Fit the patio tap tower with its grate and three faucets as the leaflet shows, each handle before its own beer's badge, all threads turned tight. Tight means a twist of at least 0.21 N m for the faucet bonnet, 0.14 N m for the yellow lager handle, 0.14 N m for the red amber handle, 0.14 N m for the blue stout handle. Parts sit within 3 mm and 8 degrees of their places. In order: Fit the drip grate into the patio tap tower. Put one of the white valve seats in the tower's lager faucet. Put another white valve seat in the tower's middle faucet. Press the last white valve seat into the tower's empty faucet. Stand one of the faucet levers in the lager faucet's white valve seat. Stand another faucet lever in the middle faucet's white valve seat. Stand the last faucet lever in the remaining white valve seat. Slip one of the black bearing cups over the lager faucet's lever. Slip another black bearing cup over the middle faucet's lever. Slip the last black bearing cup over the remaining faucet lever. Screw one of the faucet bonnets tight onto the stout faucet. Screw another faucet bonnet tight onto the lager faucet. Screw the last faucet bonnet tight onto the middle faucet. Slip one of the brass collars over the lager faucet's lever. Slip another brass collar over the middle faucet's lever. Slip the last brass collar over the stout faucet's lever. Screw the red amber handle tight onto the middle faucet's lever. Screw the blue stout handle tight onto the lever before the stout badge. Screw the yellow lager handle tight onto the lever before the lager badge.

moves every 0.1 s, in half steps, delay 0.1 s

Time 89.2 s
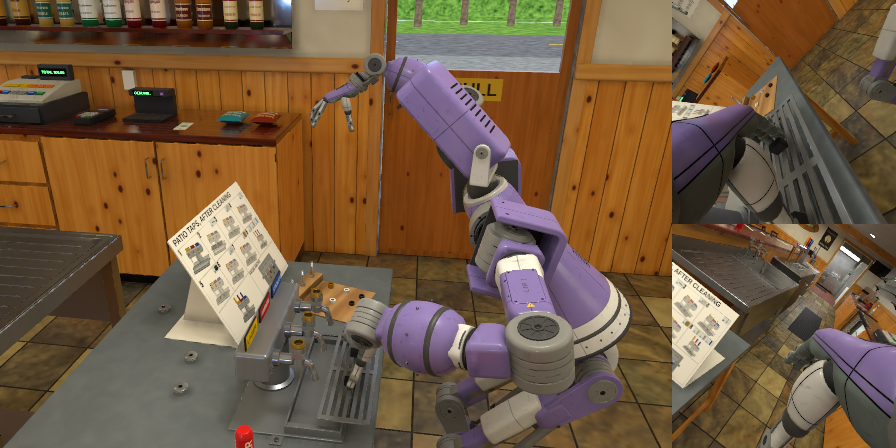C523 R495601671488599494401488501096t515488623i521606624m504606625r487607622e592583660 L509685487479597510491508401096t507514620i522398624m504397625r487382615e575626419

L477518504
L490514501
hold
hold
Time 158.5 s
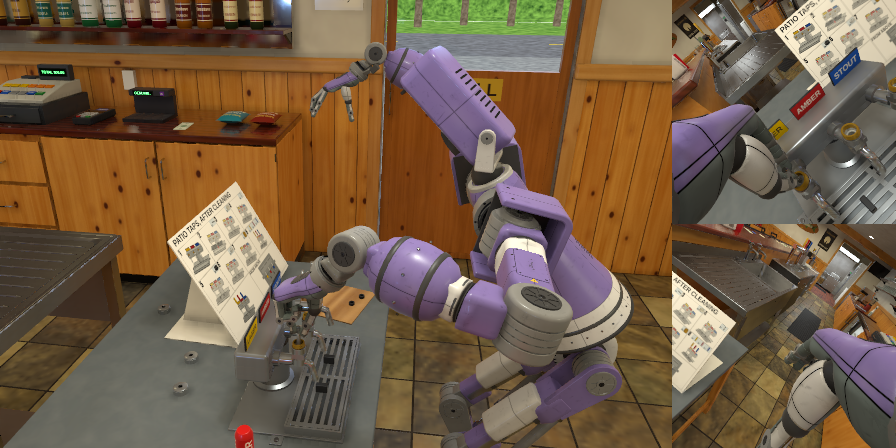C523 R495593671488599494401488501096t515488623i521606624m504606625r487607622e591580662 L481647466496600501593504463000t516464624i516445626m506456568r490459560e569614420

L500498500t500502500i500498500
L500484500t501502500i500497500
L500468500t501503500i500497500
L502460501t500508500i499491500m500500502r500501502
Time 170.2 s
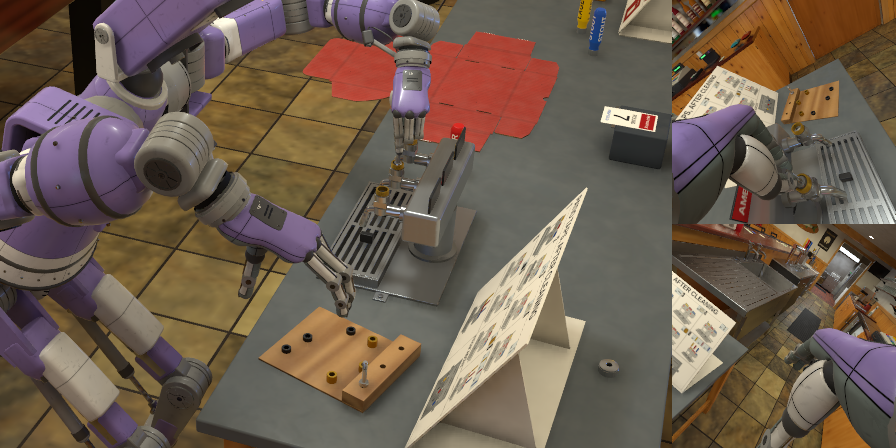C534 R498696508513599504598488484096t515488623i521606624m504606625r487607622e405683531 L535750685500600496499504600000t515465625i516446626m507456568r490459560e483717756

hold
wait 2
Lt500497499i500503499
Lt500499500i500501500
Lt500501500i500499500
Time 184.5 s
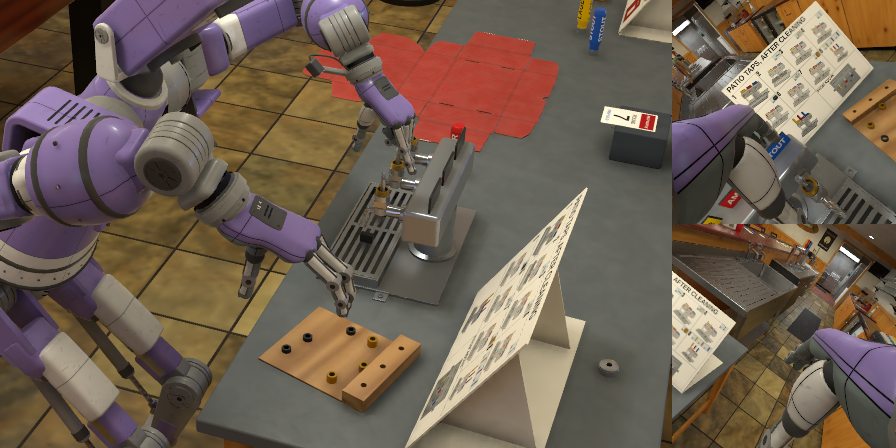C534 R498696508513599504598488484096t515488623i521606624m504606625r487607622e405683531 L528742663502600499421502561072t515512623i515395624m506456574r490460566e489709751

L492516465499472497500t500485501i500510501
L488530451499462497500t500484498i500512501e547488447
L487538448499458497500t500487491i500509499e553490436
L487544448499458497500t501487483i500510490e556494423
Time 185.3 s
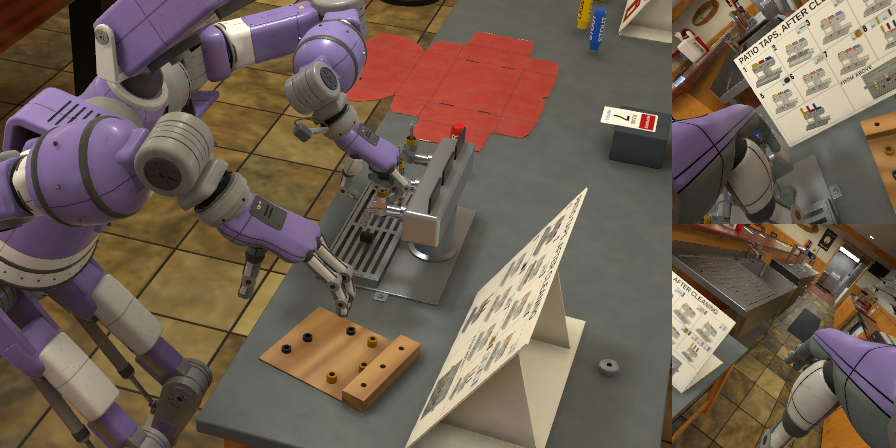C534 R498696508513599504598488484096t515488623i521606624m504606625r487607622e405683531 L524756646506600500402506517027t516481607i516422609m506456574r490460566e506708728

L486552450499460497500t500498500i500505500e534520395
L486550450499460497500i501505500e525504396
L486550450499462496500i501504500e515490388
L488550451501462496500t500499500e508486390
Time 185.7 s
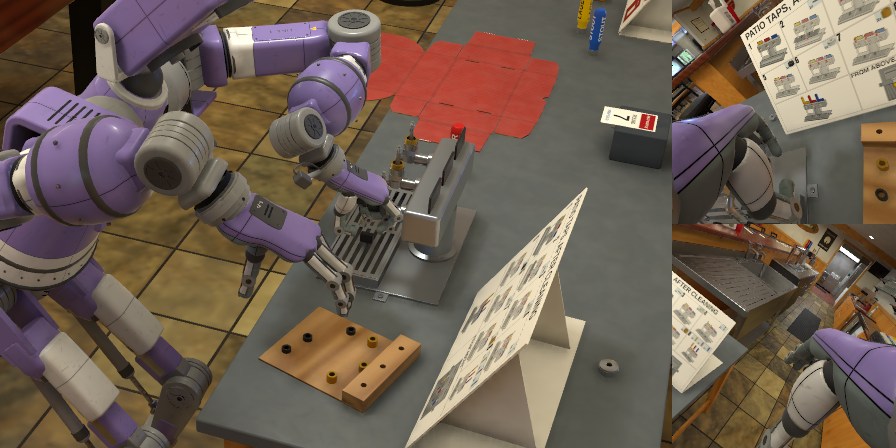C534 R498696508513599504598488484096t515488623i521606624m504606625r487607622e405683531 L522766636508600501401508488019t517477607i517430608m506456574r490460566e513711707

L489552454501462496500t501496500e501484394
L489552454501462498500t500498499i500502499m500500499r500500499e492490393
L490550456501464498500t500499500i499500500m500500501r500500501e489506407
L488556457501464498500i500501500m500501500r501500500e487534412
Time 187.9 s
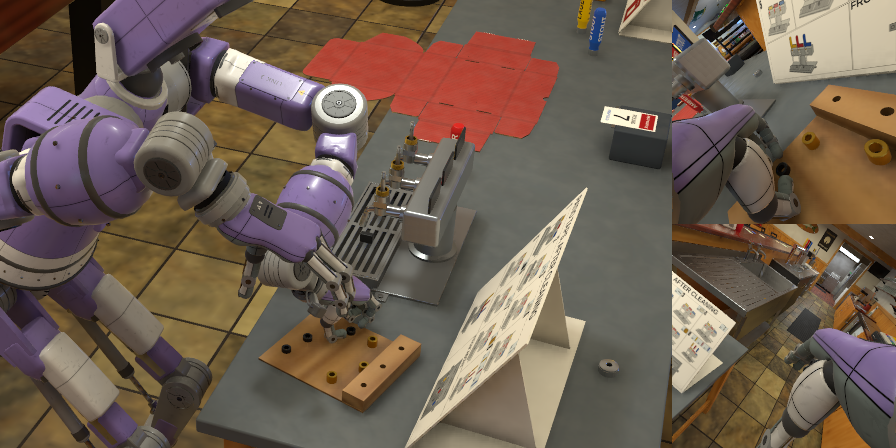C534 R498696508513599504598488484096t515488623i521606624m504606625r487607622e405683531 L518802617510599507420512441014t517473606i518433607m506456575r490460567e508726664

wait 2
Lt501501501
Lt501496501i500505500
hold
Li500505500
Lt500498500i500505500
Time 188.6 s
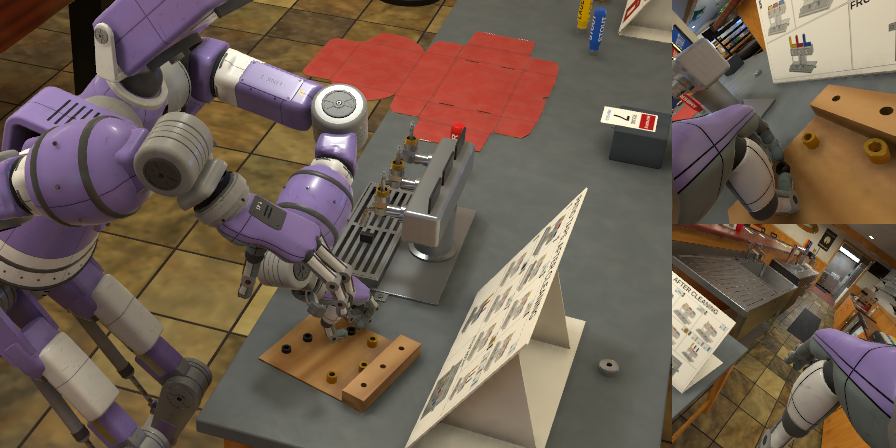C534 R498696508513599504598488484096t515488623i521606624m504606625r487607622e405683531 L517802617510599507420512441008t517470606i518437608m506456575r490460567e508726664

Lt500498500i501505500
Lt500498500i501505500
Lt500501500i500501500
Lt500499499i500502498m500500498r500500498
Lt500498499i500503498m500500497r500500497
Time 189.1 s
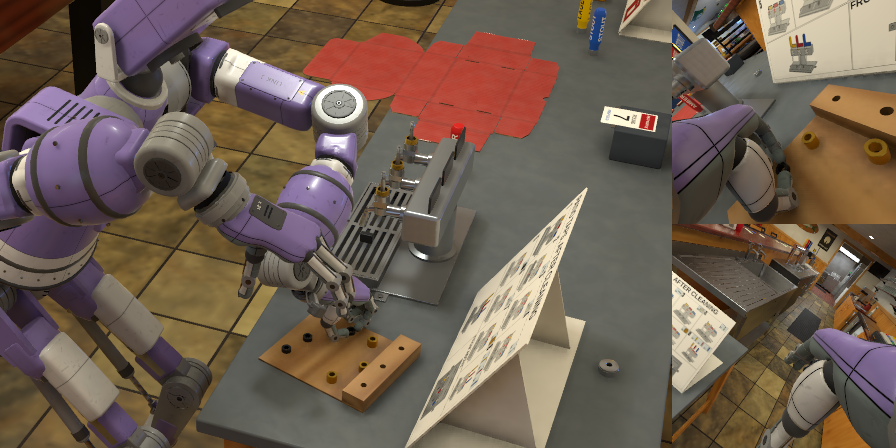C534 R498696508513599504598488484096t515488623i521606624m504606625r487607622e405683531 L517802617510599507420512441005t517468606i518441608m506456575r490460567e508726664

Lm500500497r500500497
L500498500t501497499i501504499m500500497r500500497
L500496500m500500497r500500497
L500492500t500497499m500500497r500500497
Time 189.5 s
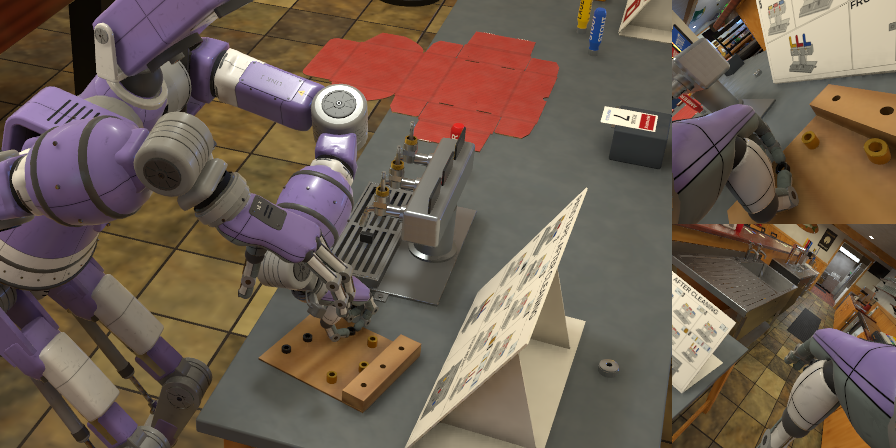C534 R498696508513599504598488484096t515488623i521606624m504606625r487607622e405683531 L517802617510599507420512441004t518467606i518441608m506456571r490460563e508726664

L500488500m500500497r500500497
L500480500
L500472500m500500497r500499498
L502474501
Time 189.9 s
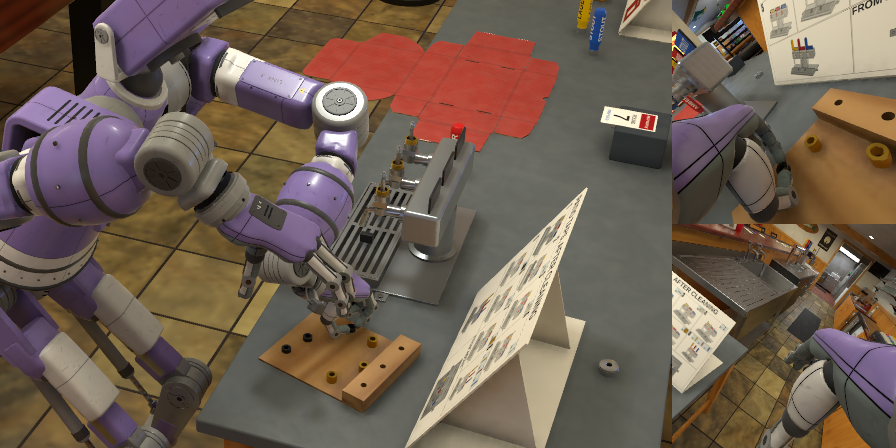C534 R498696508513599504598488484096t515488623i521606624m504606625r487607622e405683531 L517800617510599507420512441004t518467606i519441608m506456568r490460559e509725665

L502486501
L500496500m500499499r500499499
hold
hold
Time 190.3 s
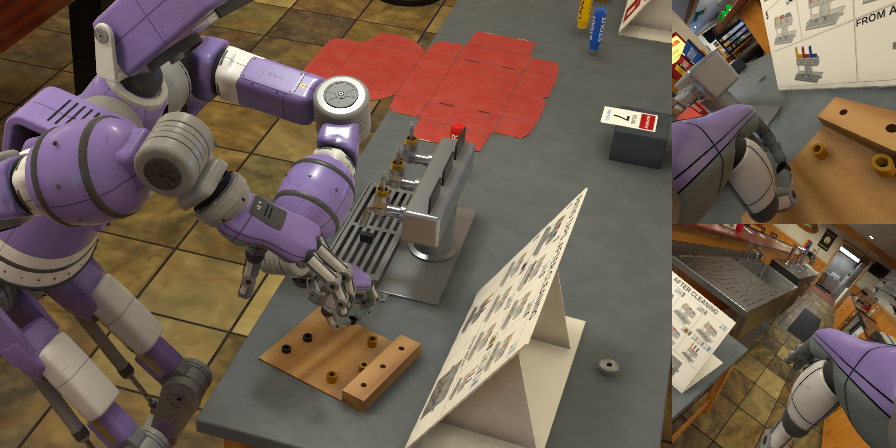C534 R498696508513599504598488484096t515488623i521606624m504606625r487607622e405683531 L518796617510599507420512441004t518467607i519441608m506456565r490458558e509723665

L500486500500512500500
L502468501500528500500
L502446501500546500500e513440535
L501434503500558500500e514428550
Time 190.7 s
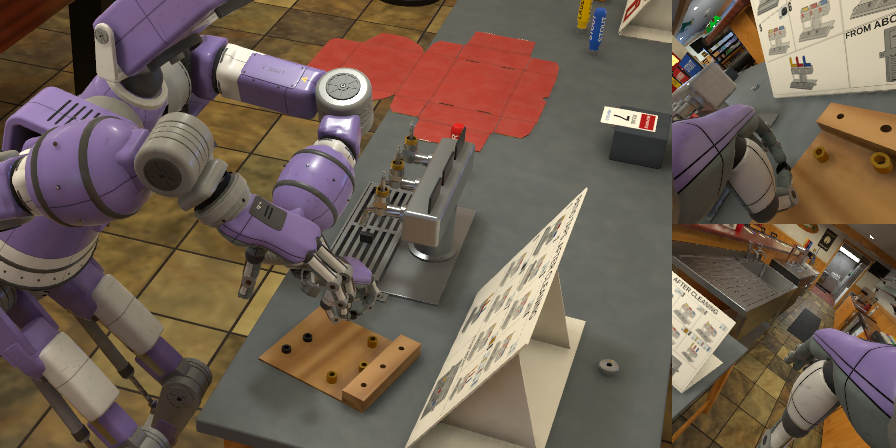C534 R498696508513599504598488484096t515488623i521606624m504606625r487607622e405683531 L518792617511599506414512451004t518467607i519441608m506455565r490458557e510720667

L499424502500566500500e512422562
L499422502500568500500e507424575
L500424500499568502500e503432580
L500428500499562502500e500446583
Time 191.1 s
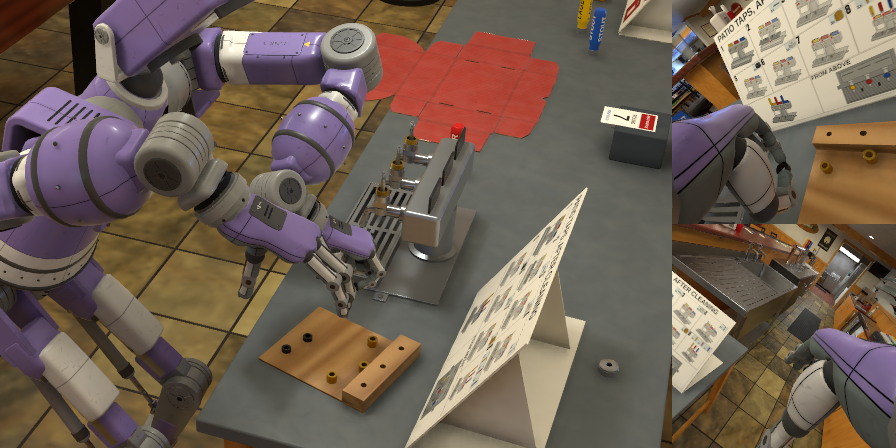C534 R498697508513599504598488484096t515488623i521606624m504606625r487607622e405683531 L518777617512599500401512495004t518467607i519441608m506455565r490458557e512705679

L502442501500548500500e496456569
L501464503500534500500
L500480500500518500500
hold
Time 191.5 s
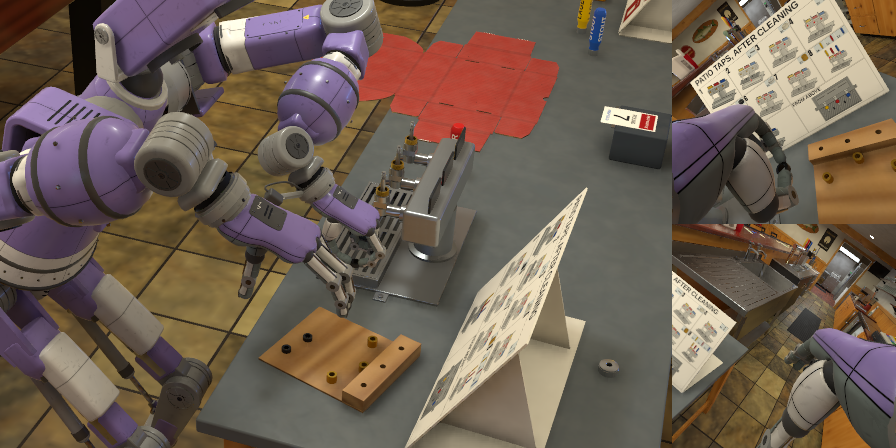C534 R498696508513599504598488484096t515488623i521606624m504606625r487607622e405683531 L518766617512599496404512526004t518467607i519441608m506455565r490458557e512696692

L500500500
hold
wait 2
B500502500
B500508501
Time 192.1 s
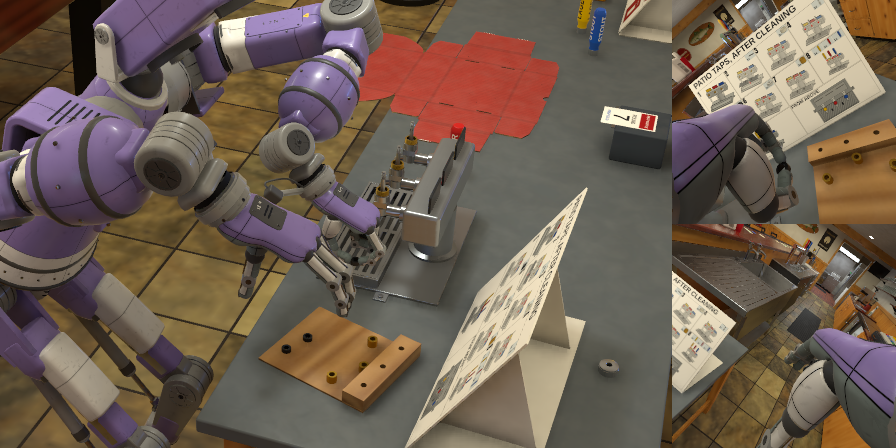C534 R498696508513599504598488484096t515488623i521606624m504606625r487607622e405683531 L518766617512599496404512527004t518467607i519441608m506455565r490458557e512696693

B500517501
B500525502
B501530502
B501532502
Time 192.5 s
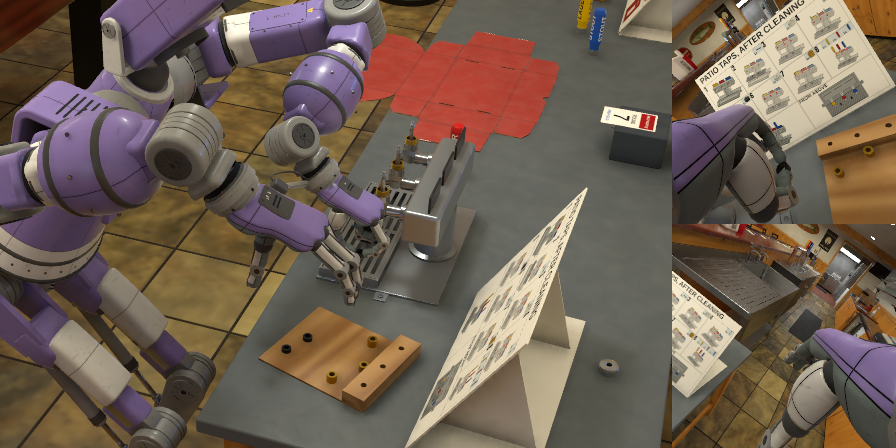C534 R500696515513599504598488485096t515488623i521606624m504606625r487607622e407683537 L520766625512599496404512527004t518467607i519441608m506455565r490458557e513696699

B501531502
B500527502
B500520502
B500511501
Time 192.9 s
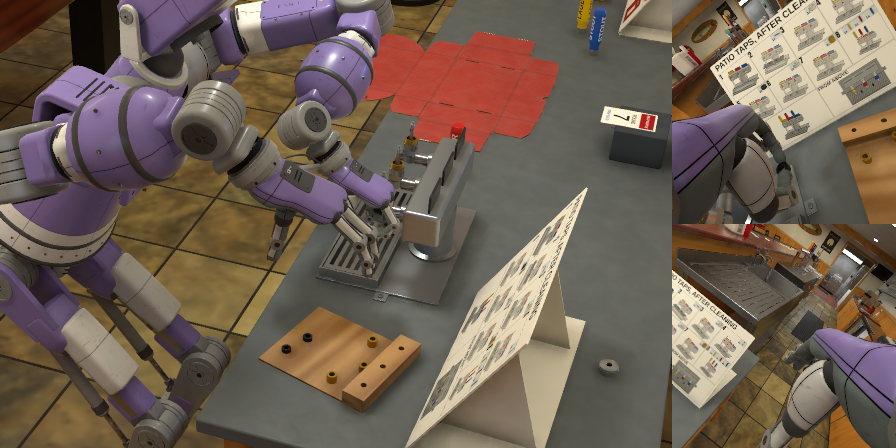C534 R505696527513599504598488485096t515488623i521606624m504606625r487607622e411683548 L524766637512599496404512526004t518467607i519441608m506455565r490458557e517696712

hold
hold
hold
hold
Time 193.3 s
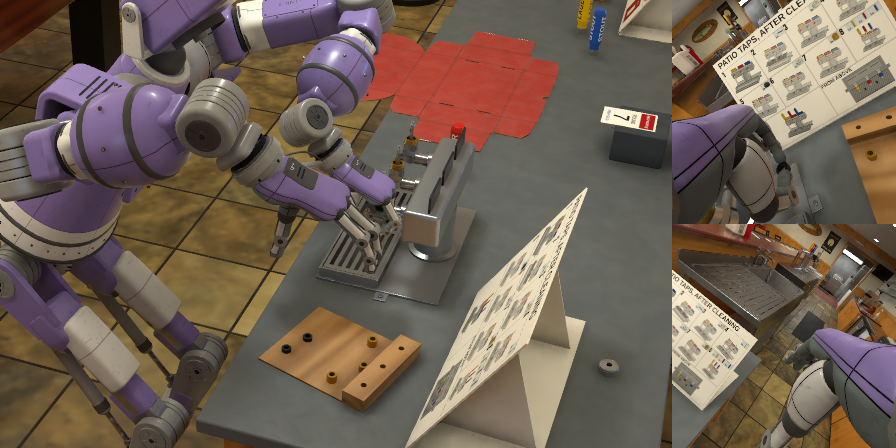C534 R505696528513599504598488485096t515488623i521606624m504606625r487607622e412683551 L524766638512599496404512526004t518467607i519441608m506455565r490458557e517696715

hold
hold
hold
L501474503
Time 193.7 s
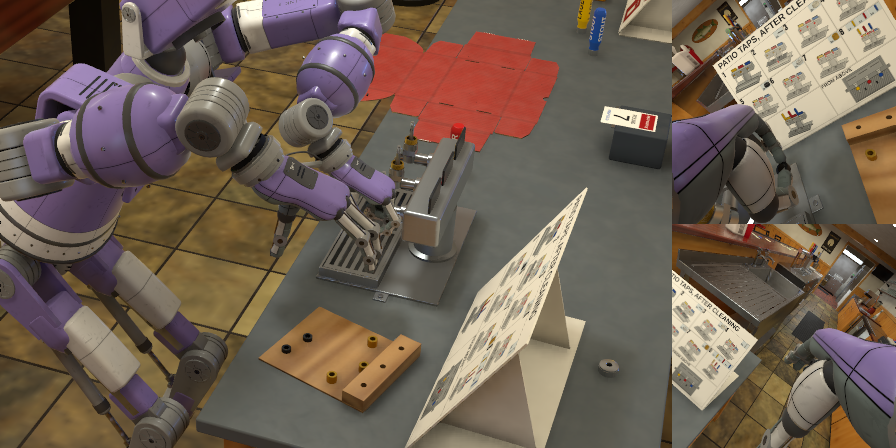C534 R505696529513599504598488485096t515488623i521606624m504606625r487607622e412683551 L524766638512599496404512526004t518467607i519441608m506455565r490458557e517696715

L501446509500496500500
L507418528500486500500e481450529
L513406547500476500500
L521414578500462500500
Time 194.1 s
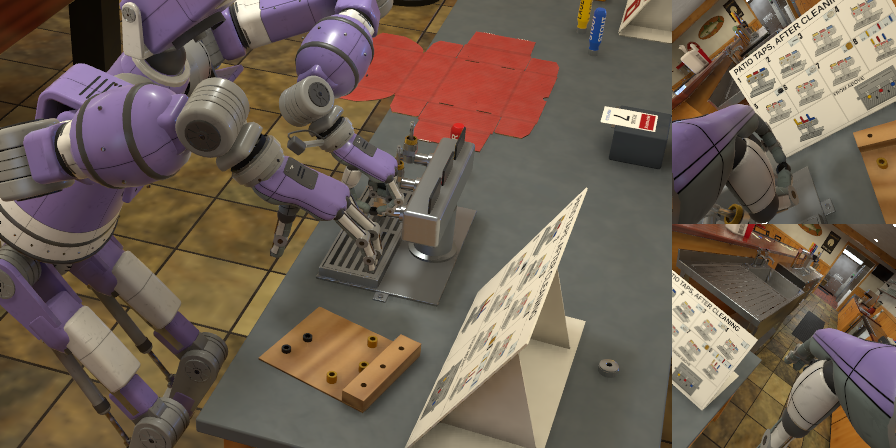C534 R505696529513599504598488485096t515488623i521606624m504606625r487607622e412683551 L525754642512599497403512520004t518467606i519441608m506455565r490458557e515691718

L525440601500450500500
L530462617500442500500e477480568
L531478620500440500500e479490565
L530486622500438500500e479498563
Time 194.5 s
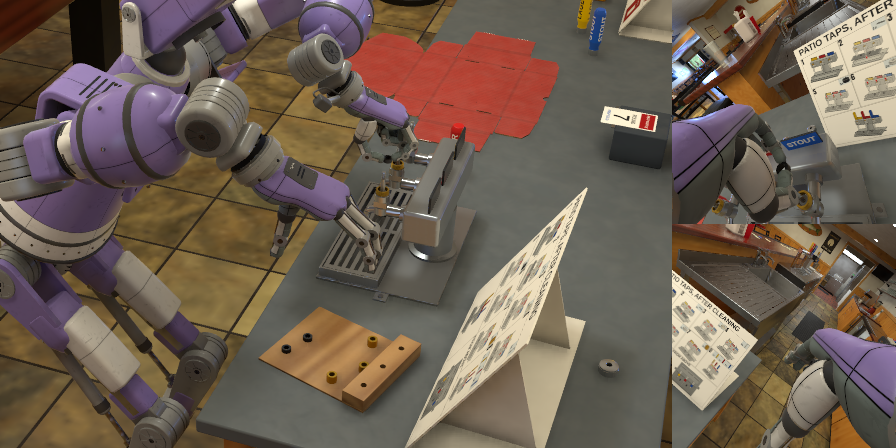C534 R505696529513599504598488485096t515488623i521606624m504606625r487607622e412683551 L530742663513599500402512486004t518467606i519441608m506455565r490458557e511684731

L532490627500436500500e479506565
L534496623502438501500e480512561
L534500623503438499500e481518559
L532506622503438499500e481522559
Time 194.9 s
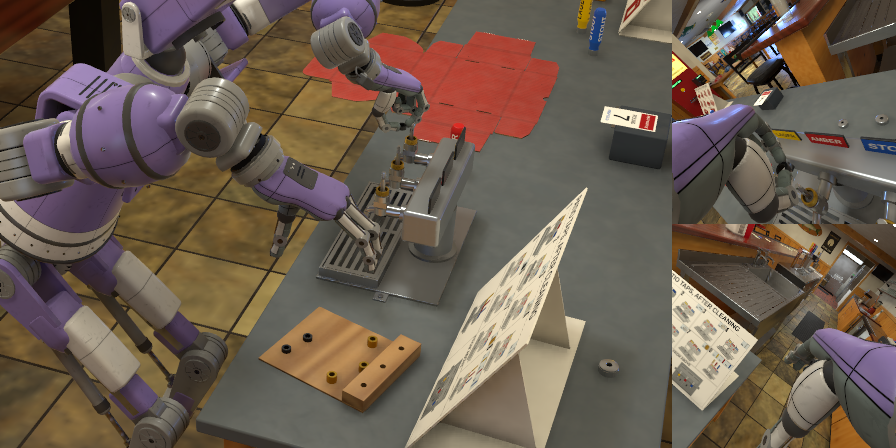C534 R505696529513599504598488485096t515488623i521606624m504606625r487607622e412683551 L537741688511599505417512446004t518467606i519441608m506455565r490458557e506685744

L529512613501444498500e481524551
L521526582503460499500e490524534
L512538549503476499500e498522516
L506530519502490501500
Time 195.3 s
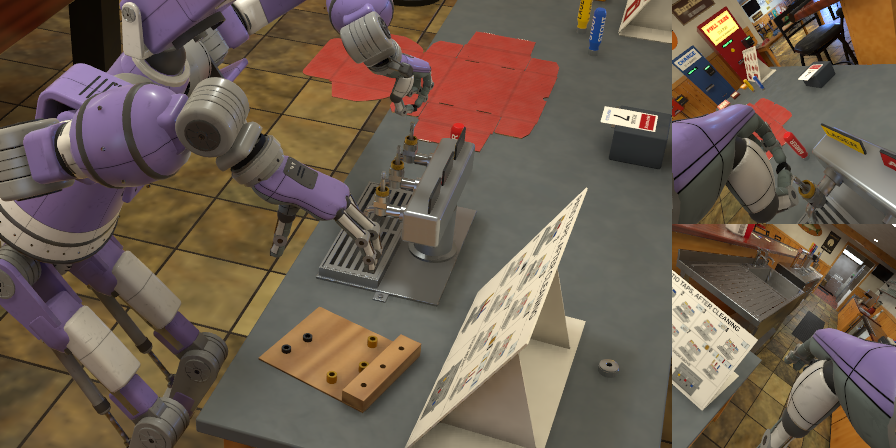C534 R505696529513599504598488485096t515488623i521606624m504606625r487607622e412683551 L542744708510599509440513421004t518467606i519441608m506455565r490458557e502690755

L502512505500496500500
hold
hold
L499512497
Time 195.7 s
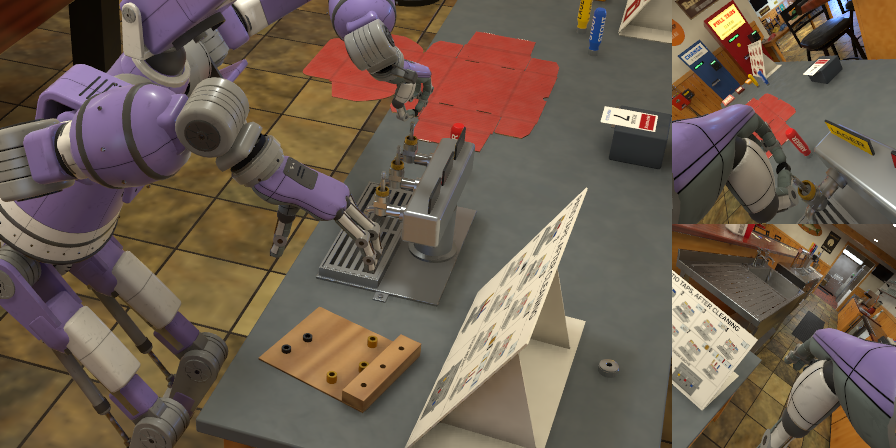C534 R505696529513599504598488485096t515488623i521606624m504606625r487607622e412683551 L542747709509599509442513419004t518467606i519441608m506455565r490458557e503692756

L499524497501500498500
L500530500
L500528500
L500532500
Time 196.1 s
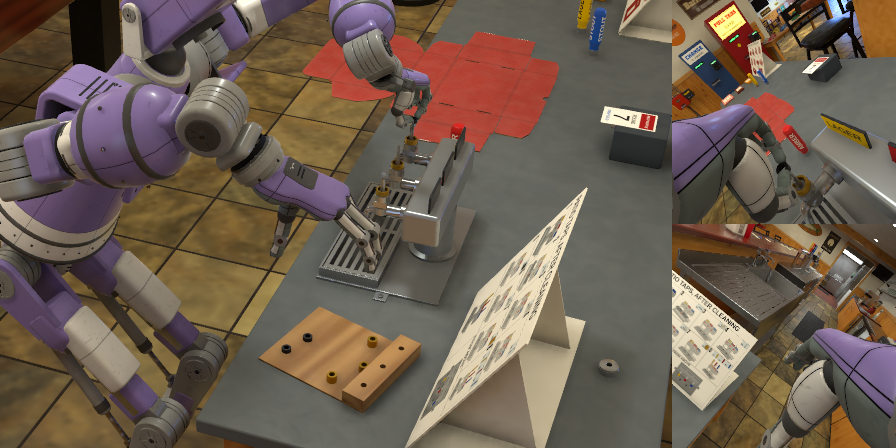C534 R505696529513599504598488485096t515488623i521606624m504606625r487607622e412683551 L542751709510599509442513419004t518467606i519441608m506455565r490458557e504693755

L500540500
L500538500
L500526500
L500512500
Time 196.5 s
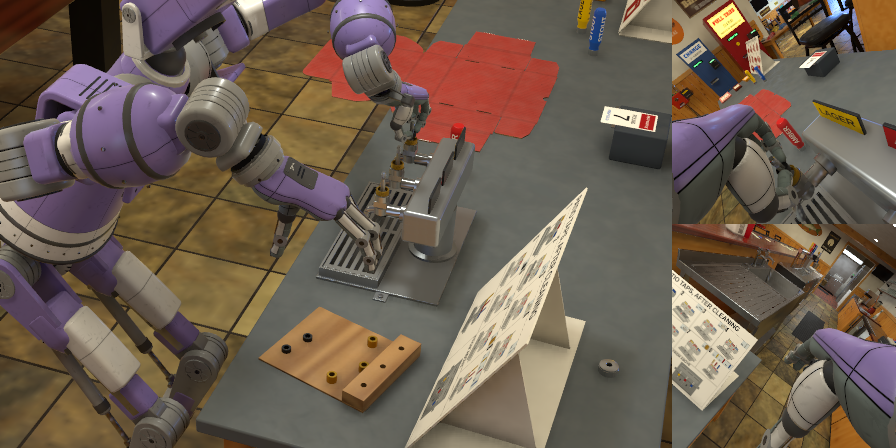C534 R505696529513599504598488485096t515488623i521606624m504606625r487607622e412683551 L542758709510599509442513419004t518467606i519441608m506455565r490458557e505697755

hold
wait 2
Lt500499499i500502499
L500500500500502500500t501500500i500501500
Lt500501500i500499500
